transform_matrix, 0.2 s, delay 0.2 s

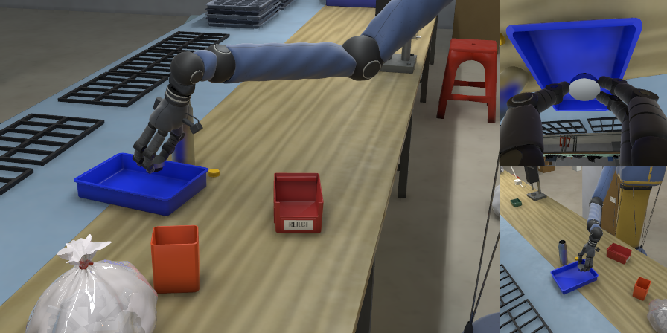R 1004 -466 108, 21 -34 -91, 87 49 1, 47, tips 0 -35 176, 15 34 177, -15 35 178. Camera 1594 1096 770, -44 -81 -38, -88 48 -1
matrix: -0.447 0.869 0.211 1.004 0.798 0.494 -0.345 -0.466 -0.404 0.014 -0.915 0.108; gripper: 0.047; thumb: 0.000 -0.035 0.176; index: 0.015 0.034 0.177; middle: -0.015 0.035 0.178

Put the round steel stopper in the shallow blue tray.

matrix: -0.442 0.874 0.202 1.003 0.810 0.486 -0.330 -0.462 -0.386 0.018 -0.922 0.103; gripper: 0.032; thumb: 0.000 -0.021 0.173; index: 0.015 0.024 0.175; middle: -0.015 0.022 0.175
